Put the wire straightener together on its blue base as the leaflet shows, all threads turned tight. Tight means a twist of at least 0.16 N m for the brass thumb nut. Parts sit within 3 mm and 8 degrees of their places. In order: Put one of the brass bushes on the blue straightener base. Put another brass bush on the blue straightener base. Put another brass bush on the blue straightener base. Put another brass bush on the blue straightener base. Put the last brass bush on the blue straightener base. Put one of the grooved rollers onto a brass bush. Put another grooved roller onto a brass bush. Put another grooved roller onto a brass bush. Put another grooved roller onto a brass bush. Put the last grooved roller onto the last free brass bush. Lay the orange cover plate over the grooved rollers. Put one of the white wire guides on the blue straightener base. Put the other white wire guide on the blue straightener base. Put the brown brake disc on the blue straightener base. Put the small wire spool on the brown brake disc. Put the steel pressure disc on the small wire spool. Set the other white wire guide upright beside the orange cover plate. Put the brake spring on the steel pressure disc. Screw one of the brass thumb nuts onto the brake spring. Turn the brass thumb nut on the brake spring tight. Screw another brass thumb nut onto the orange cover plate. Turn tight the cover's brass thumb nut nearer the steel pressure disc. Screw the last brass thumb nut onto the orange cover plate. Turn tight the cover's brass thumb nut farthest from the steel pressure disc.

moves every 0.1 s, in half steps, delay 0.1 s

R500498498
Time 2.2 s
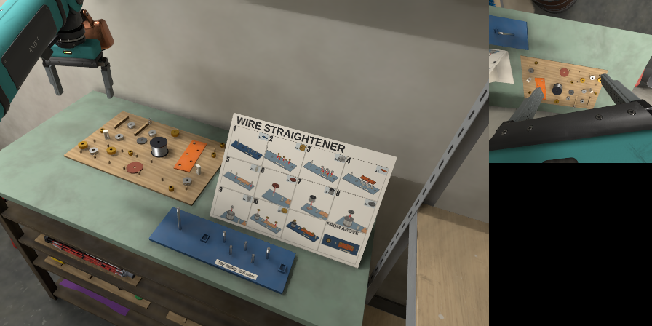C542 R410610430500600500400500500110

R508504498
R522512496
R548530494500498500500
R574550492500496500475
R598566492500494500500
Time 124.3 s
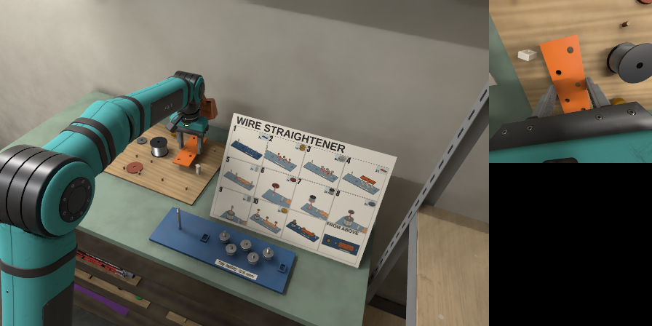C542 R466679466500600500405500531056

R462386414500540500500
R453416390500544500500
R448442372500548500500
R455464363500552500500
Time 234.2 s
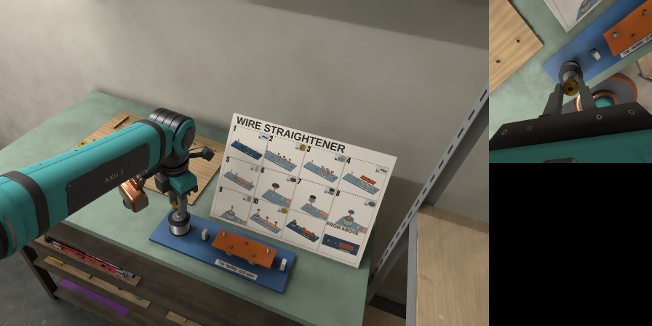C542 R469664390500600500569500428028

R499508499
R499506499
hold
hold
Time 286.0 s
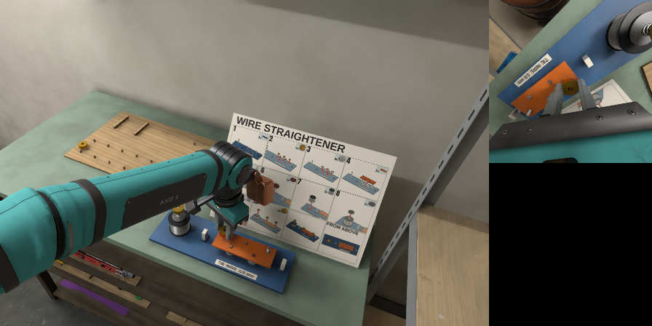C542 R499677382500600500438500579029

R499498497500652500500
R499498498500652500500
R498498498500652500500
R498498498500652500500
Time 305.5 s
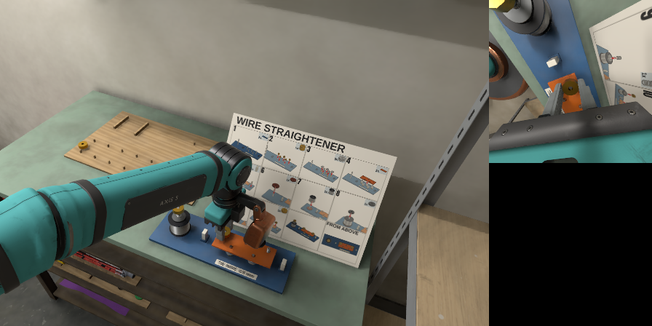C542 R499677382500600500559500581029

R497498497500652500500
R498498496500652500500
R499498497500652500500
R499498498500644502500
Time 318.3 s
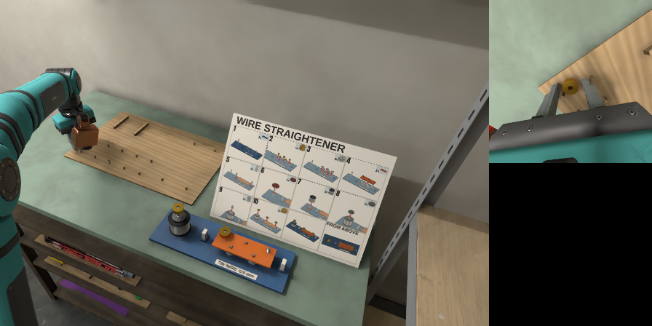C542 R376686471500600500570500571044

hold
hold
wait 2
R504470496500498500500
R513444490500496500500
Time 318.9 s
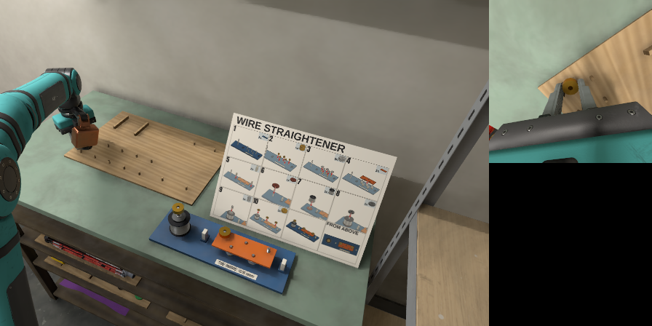C542 R376686471500600500570500571028

R538418473500490500500
R567412454501482501500
R596424436501476501500
R614442423500470500500
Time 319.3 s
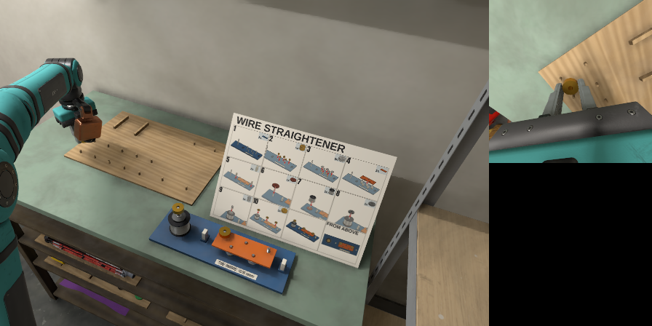C542 R382675467500600500566500575028

R625462415500468500500
R628474413499466498500
R628482411499464498500
R631486411499462498500
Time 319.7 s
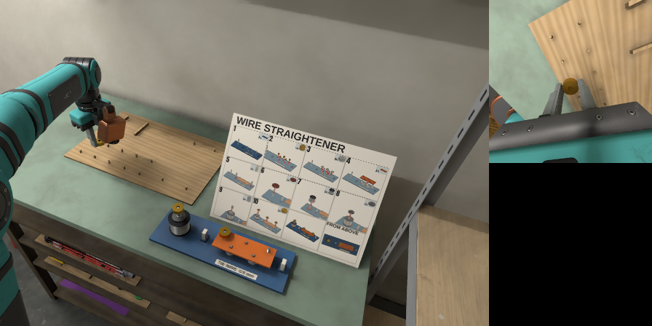C542 R400669455499600500552500585028

R631488410499460498500
R631488410500458500500
R631488411499456498500
R631488411499456498500
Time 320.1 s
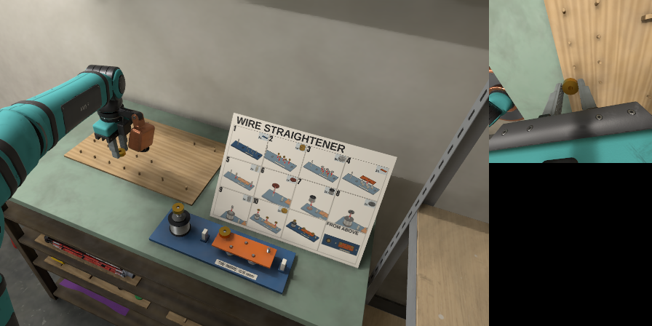C542 R420667442499600500533500594028

R631488410501456497500
R630490410500454498500
R629490410500454498500
R630488411500454498500
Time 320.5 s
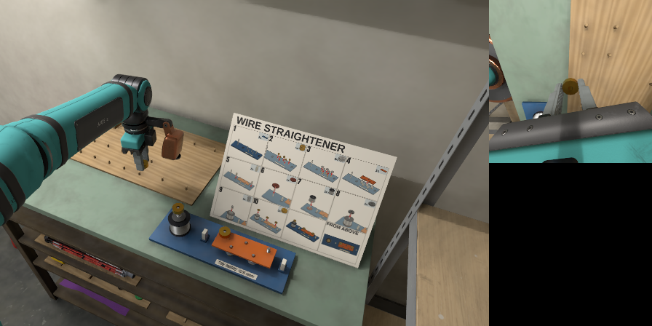C542 R440666429499600500510500600028

R630490411500454498500
R632488411500454498500
R631488411500452498500
R629488410500454498500
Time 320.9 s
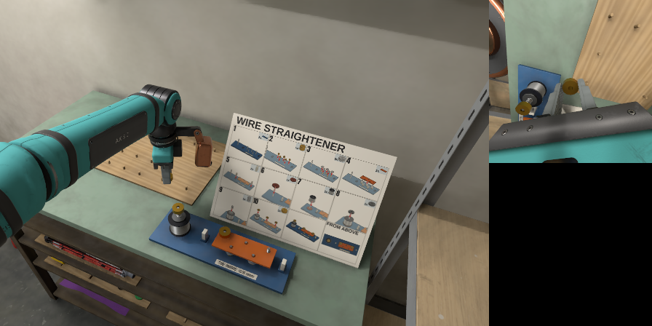C542 R460665415499600500485500599028

R630488410500454498500
R629490411500456498500
R630490411501456498500
R630488410498456499500
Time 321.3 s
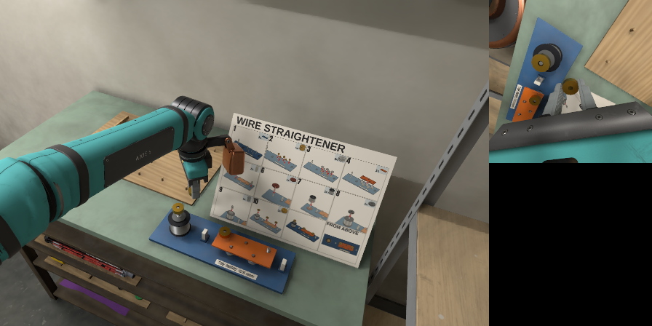C542 R480664402499600500462499593028

R630488409498458499500
R630488410498460499500
R630492410499462497500
R631496412499464497500
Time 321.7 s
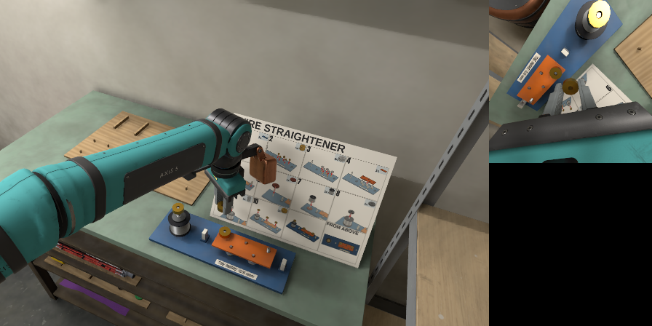C542 R499662389499600500443499582028

R626506414500466497500
R620518420500470497500
R601534432499474499500
R578546445499480499500
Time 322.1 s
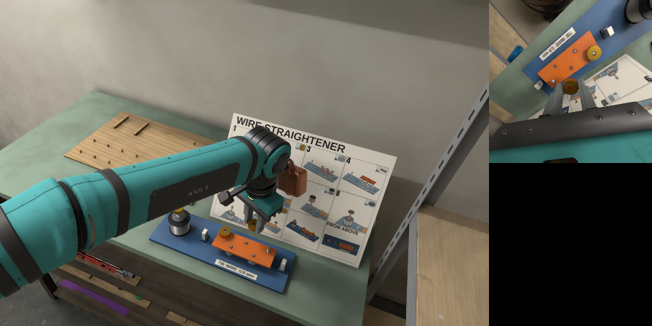C542 R518664376500600500429500571028

R550550466500486500500
R528542480
R512528489
hold
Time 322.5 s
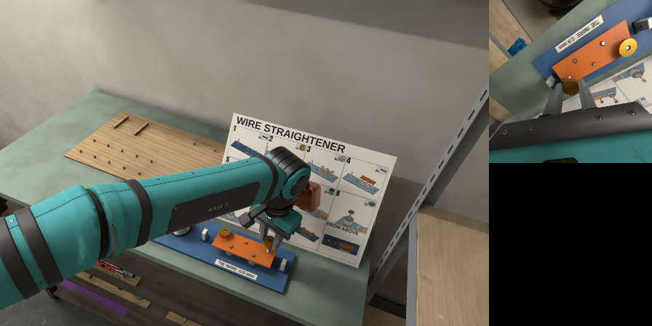C542 R527671371499600500424500565028

hold
R499500498500498500500
hold
hold
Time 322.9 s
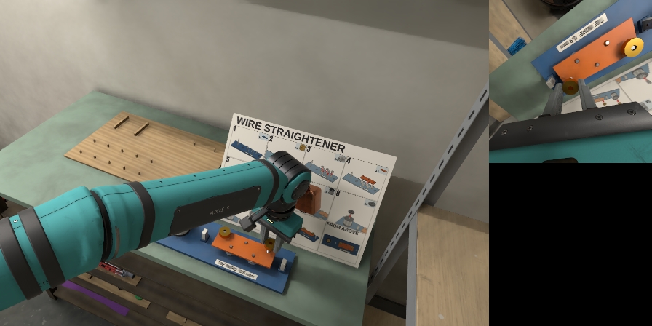C542 R527672370500600500424500565028

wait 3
R496496498
hold
hold
R496498498
R496500498
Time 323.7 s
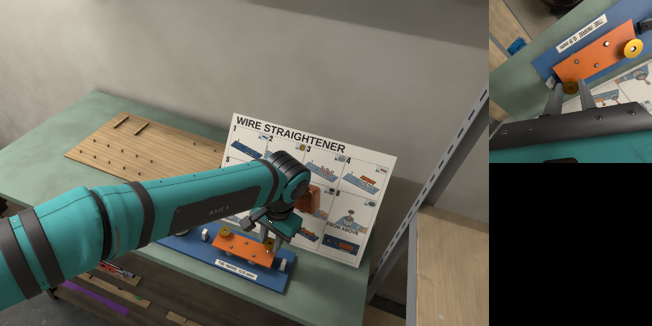C542 R527672370499600500423500564028

R496502498
R497506497
R497508497
R499510498
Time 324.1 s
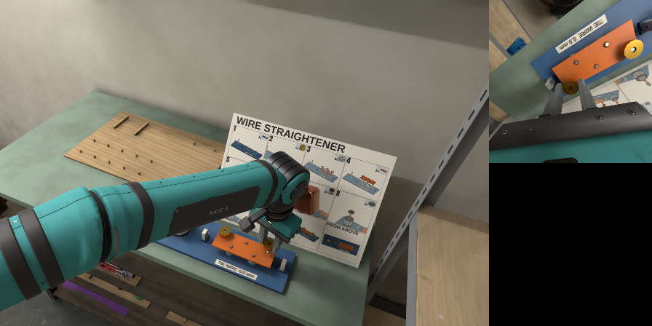C542 R526673370499600500423500564028

R499510498
R499510498
R499508498
R499506498
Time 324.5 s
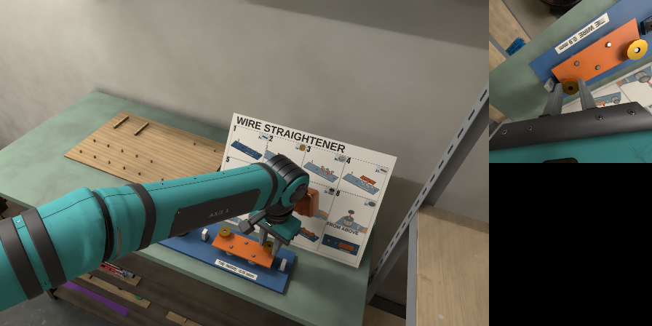C542 R526675370499600500423500564028

hold
hold
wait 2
R497500500500546500500
R497500500500594500500
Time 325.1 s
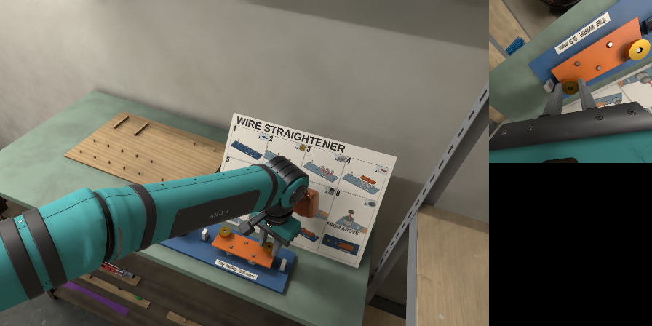C542 R527676370499600500423500564028

R499500499499634499500
R497500497498650499500
R497500498498656499500
R498500499500658500500
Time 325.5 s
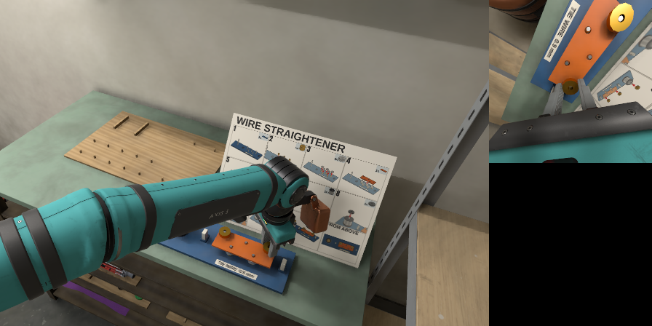C542 R527676370500600500469500595028

R498500498500660500500
R498500498498660500500
R497500499498660501500
R496500497498660501500
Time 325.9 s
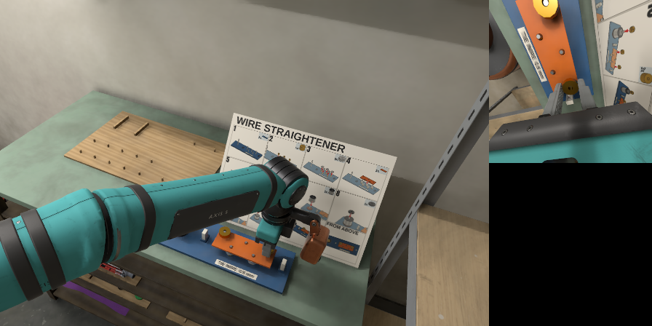C542 R527676370500600501549500587028

R497500497500660500500
R497500498500660500500
R496500498499660502500
R497500497500660502500
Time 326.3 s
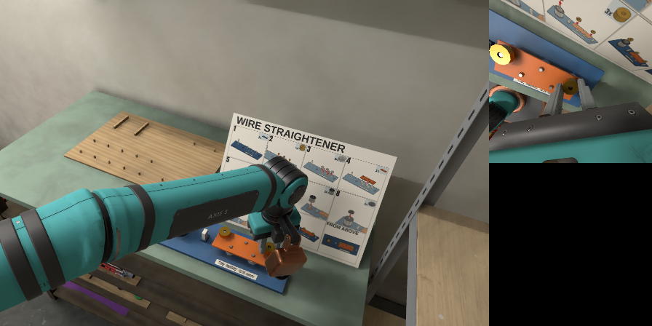C542 R527676371500600500598499522028

R496500498500642502500
R498500498500598502500
R497500497501554502510
R496500498500524500509
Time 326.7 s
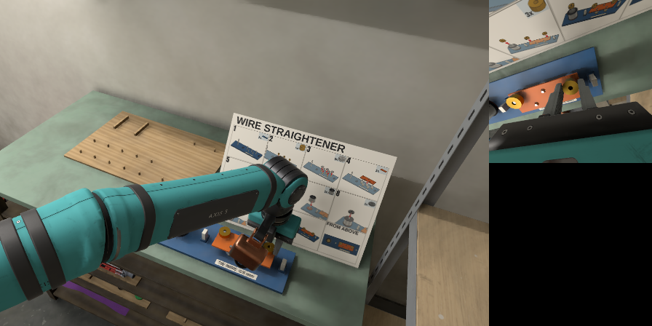C542 R527676371501600500586500449028

hold
hold
R499496498
hold
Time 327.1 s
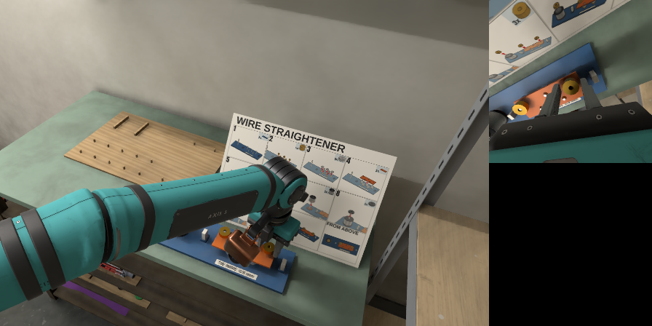C542 R526676370500600500580500440037

hold
R499496498500454500500
R499496498500408500500
R499498498500368500500
R499498498500352500500
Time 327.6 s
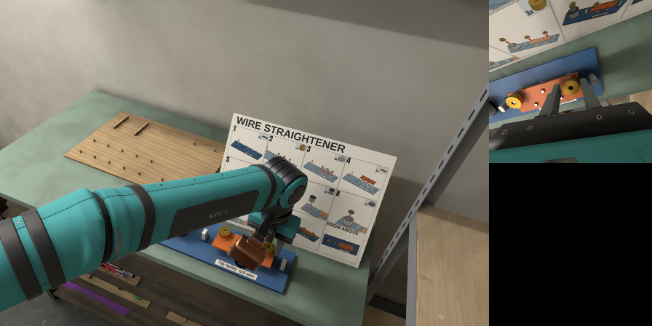C542 R526676370500600500593500463037

R498498499500346500500
R498498498500344500500
R498496498500342500500
R499496497500342500500
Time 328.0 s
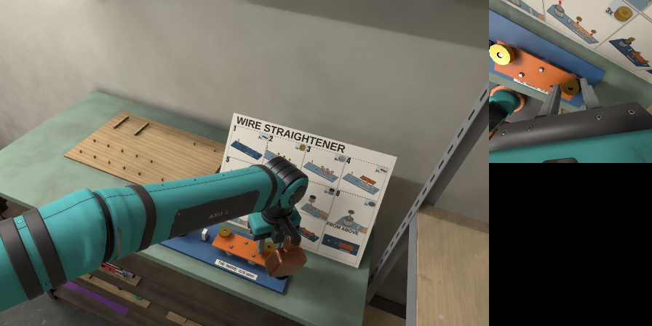C542 R526676370500600500591500541037

R498496499500342500500
R497498497501344499500
R497498500502344499500
R497498499502344499500
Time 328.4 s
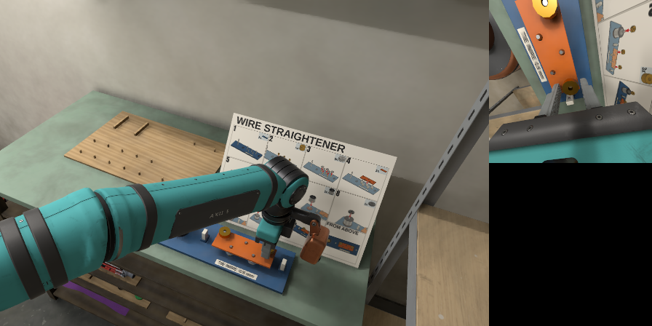C542 R526676370500600500531500595037

R498496498500344500500
R498498498500342500500
R498496498500342500500
R499498497502342501500
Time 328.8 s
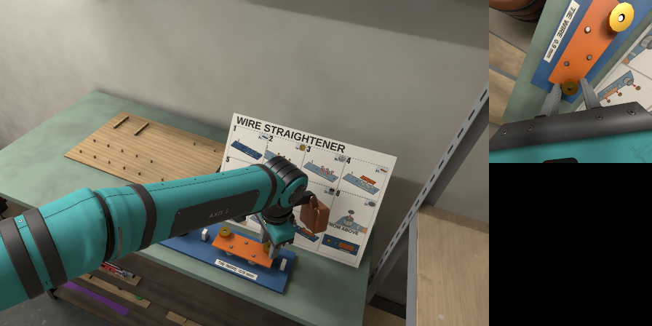C542 R526676371500600499450500587037

R500496497502344501500
R499498499503352500500
R499498498502390499500
R497498499500434500483
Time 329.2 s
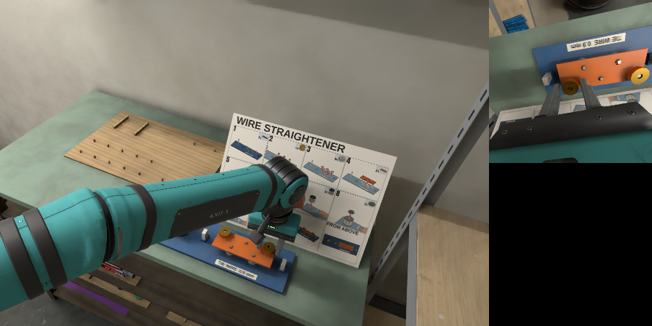C542 R526676370500600500403500524037

hold
R498496498500490500500
hold
hold
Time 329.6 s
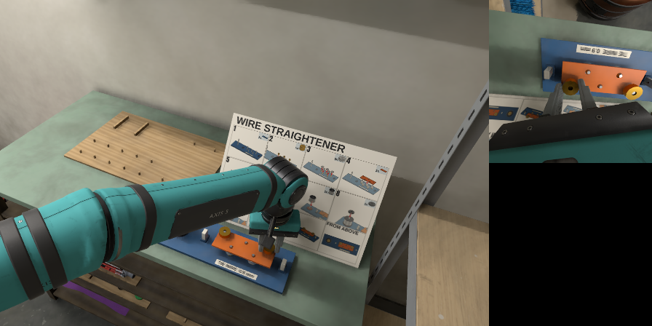C542 R527676370500600500400500504029

hold
R498496498500548500500
R498496498500594500500
R498496498500632500500
R498498498500648500500
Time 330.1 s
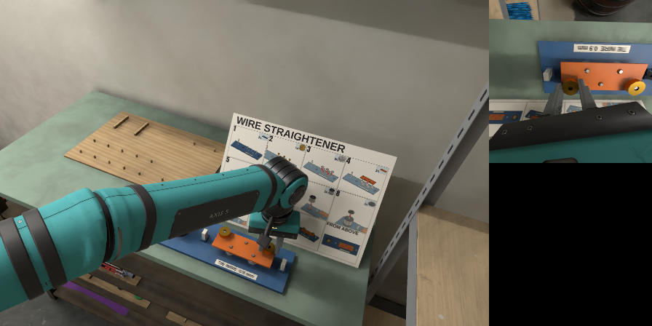C542 R527676370500600500402500521028

R497498499500654500500
R497498499500656500500
R496498499500658500500
R497498498500658500500
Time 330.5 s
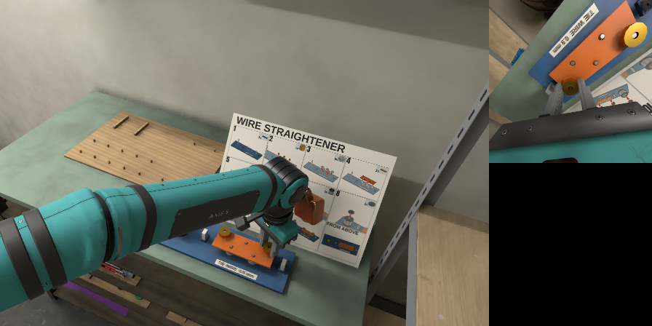C542 R527676370500600500446500584028

R496498499500656500500
R498498498500656500500
R498498498500656500500
R498498499500658500500
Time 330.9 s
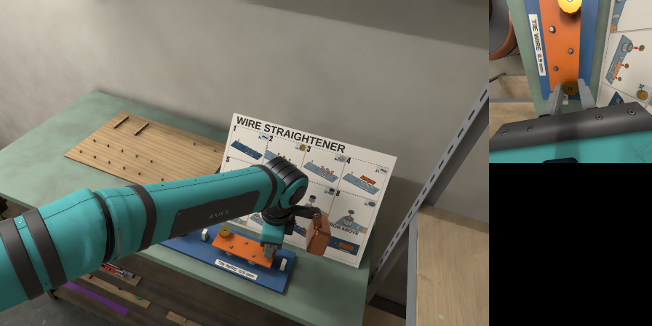C542 R527677370500600500526500597028

R496498497500658500500
R497498497500656500500
R497498497500656500500
R496498498500656500500
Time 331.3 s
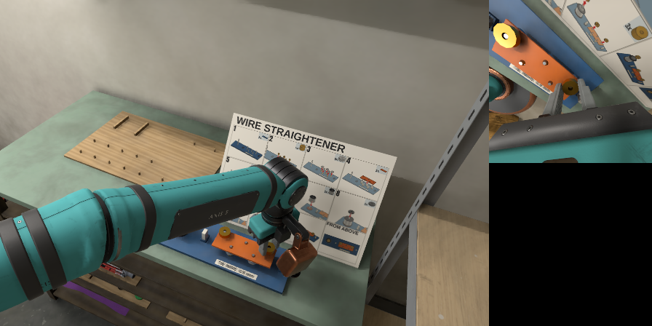C542 R527677371500600500589500546028

R497498497500658500500
R496498498500650500500
R498498498500612500500
R497498497500566500510
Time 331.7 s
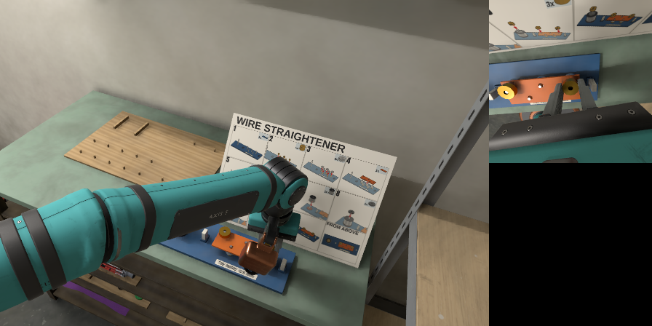C542 R527677371500600500594500466028

R496498497500528500509
hold
R499496498
hold
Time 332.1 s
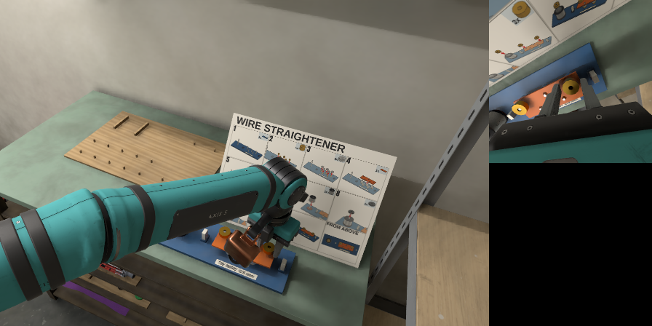C542 R526677370500600500580500441037

hold
hold
R499498498500456500500
R499498498500412500500
R499498498500372500500
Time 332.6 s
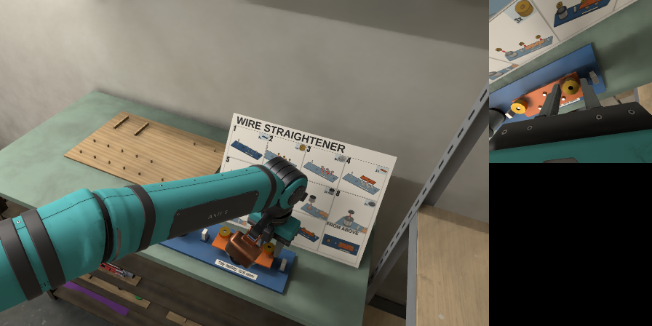C542 R526677370500600500585500448037

R497498499500356500500
R498496499500350500500
R498496498500350500500
R498496498500350500500
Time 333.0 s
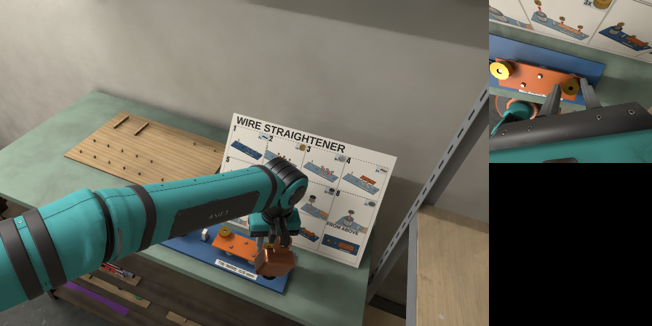C542 R526677370500600500598500520037

R499498498500348500500
R498498499501348498500
R498498499501348498500
R499496498502348499500
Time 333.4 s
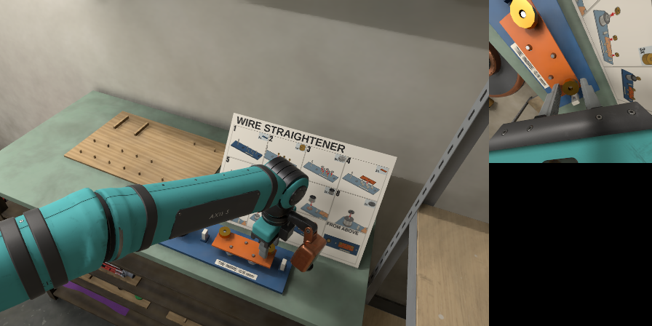C542 R527677370500600500554500584037

R498496496500348500500
R498496499500348500500
R498498498500350500500
R498498498502350500500
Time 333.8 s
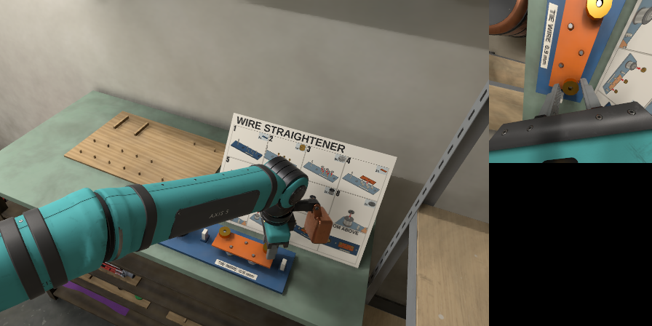C542 R526677370500600499477500597037

R499498497502356501500
R499498497502392501500
R499496499501436499483
hold
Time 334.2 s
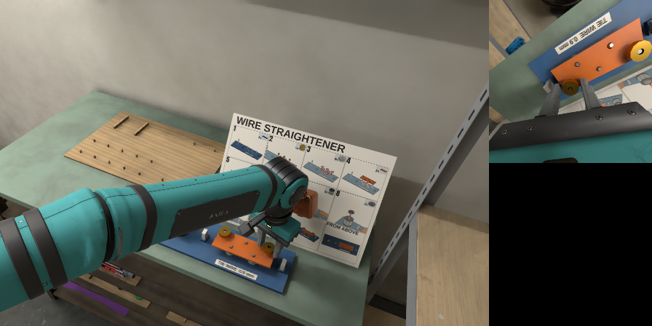C542 R526677370500600500420500560037

hold
R497496499500498500500
hold
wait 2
R497496499500544500500
